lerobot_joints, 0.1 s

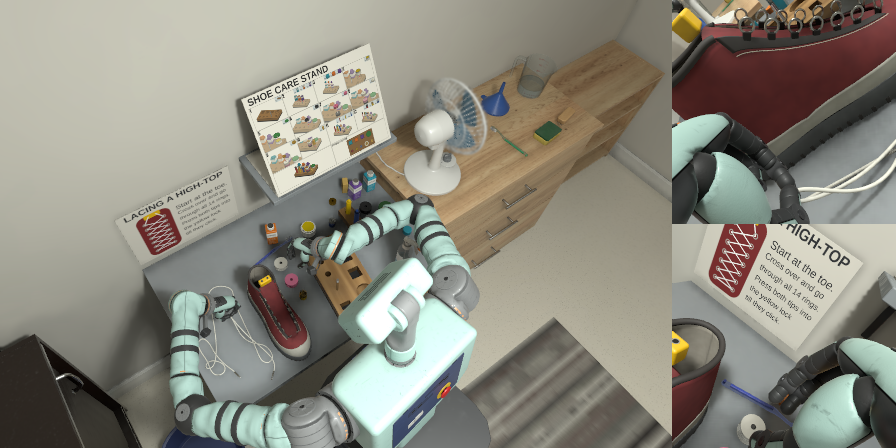R joints 70 50 -55 127 71 -103 124, 496 -60 200, 10 26 -96, 99 -3 10, 24, tips 13 21 105, 18 57 105, 4 58 106. L joints 57 46 -43 78 124 -90 -33, 538 164 74, -7 0 -100, 2 100 0, 0, tips 15 -32 91, 16 -42 92, 6 -37 54. Torso joints 233. Base. Camera -96 376 1505, 39 -39 -83, -68 -74 3
{"right_j1.pos": 69.6, "right_j2.pos": 49.8, "right_j3.pos": -55.4, "right_j4.pos": 127.3, "right_j5.pos": 70.7, "right_j6.pos": -103.4, "right_j7.pos": 123.7, "right_grip.pos": 30, "right_thumb_x.pos": 12.8, "right_thumb_y.pos": 21.1, "right_thumb_z.pos": 104.8, "right_index_x.pos": 17.6, "right_index_y.pos": 57.1, "right_index_z.pos": 105.2, "right_middle_x.pos": 3.5, "right_middle_y.pos": 58.0, "right_middle_z.pos": 105.6, "left_j1.pos": 57.0, "left_j2.pos": 46.5, "left_j3.pos": -43.5, "left_j4.pos": 78.5, "left_j5.pos": 124.5, "left_j6.pos": -89.8, "left_j7.pos": -32.8, "left_grip.pos": 0, "left_thumb_x.pos": 14.8, "left_thumb_y.pos": -32.3, "left_thumb_z.pos": 90.6, "left_index_x.pos": 16.0, "left_index_y.pos": -42.4, "left_index_z.pos": 91.8, "left_middle_x.pos": 5.9, "left_middle_y.pos": -37.1, "left_middle_z.pos": 54.4, "t1.pos": 233.5, "forward.pos": 0.0, "left.pos": 0.0, "turn_left.pos": 0.0}

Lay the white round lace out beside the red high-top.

{"right_j1.pos": 69.6, "right_j2.pos": 49.8, "right_j3.pos": -55.4, "right_j4.pos": 127.3, "right_j5.pos": 70.7, "right_j6.pos": -103.4, "right_j7.pos": 123.7, "right_grip.pos": 30, "right_thumb_x.pos": 13.0, "right_thumb_y.pos": 21.1, "right_thumb_z.pos": 104.8, "right_index_x.pos": 17.6, "right_index_y.pos": 57.1, "right_index_z.pos": 105.2, "right_middle_x.pos": 3.5, "right_middle_y.pos": 58.7, "right_middle_z.pos": 105.5, "left_j1.pos": 57.8, "left_j2.pos": 42.1, "left_j3.pos": -42.8, "left_j4.pos": 70.2, "left_j5.pos": 121.5, "left_j6.pos": -88.6, "left_j7.pos": -39.9, "left_grip.pos": 0, "left_thumb_x.pos": 15.4, "left_thumb_y.pos": -36.9, "left_thumb_z.pos": 88.6, "left_index_x.pos": 16.9, "left_index_y.pos": -38.0, "left_index_z.pos": 89.2, "left_middle_x.pos": 5.9, "left_middle_y.pos": -37.1, "left_middle_z.pos": 54.3, "t1.pos": 233.5, "forward.pos": 0.1, "left.pos": 0.1, "turn_left.pos": 0.0}
